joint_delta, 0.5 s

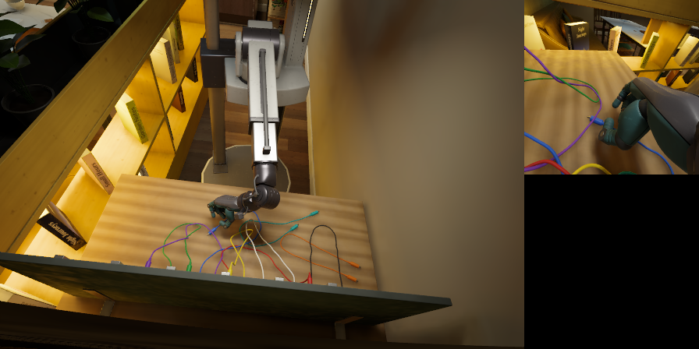R joints 3 74 114 -44 -88 153, 606 -188 49, 31 -36 -88, -75 -66 0, 8, tips 18 28 104, 18 67 105, 6 36 86, -9 31 78, -18 32 70. Torso joints 705. Base. Camera 1011 -161 899, -57 15 -81, 12 99 9

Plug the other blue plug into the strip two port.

R514471531498522521501t500500500i500500500m500500500r500499499l500500500 B500500500
